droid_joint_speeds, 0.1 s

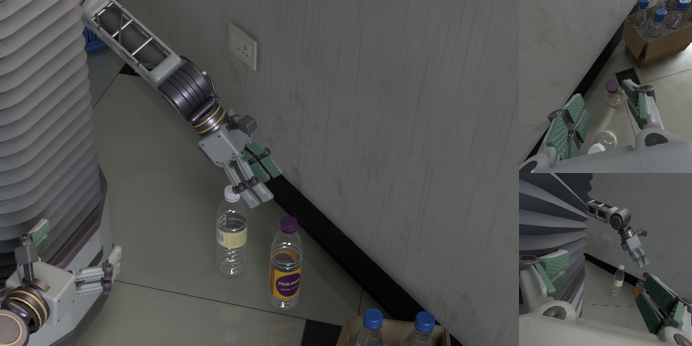R joints -9 12 -6 75 98 -88 72, 355 -89 344, -4 100 -7, 99 3 -12, 112. L joints -6 23 -25 93 -10 -45 -133, 532 246 279, 63 8 -77, 13 -99 1, 66. Torso joints 33. Camera 914 -864 1184, -26 76 -60, 93 35 3

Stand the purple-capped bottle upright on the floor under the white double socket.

[0.00, 0.00, 0.00, 0.00, 0.00, 0.00, 0.00, 0.00, 0.35, -0.25, -0.07, -0.43, -0.02, -0.23, 0.01, 0.41, 0.000]
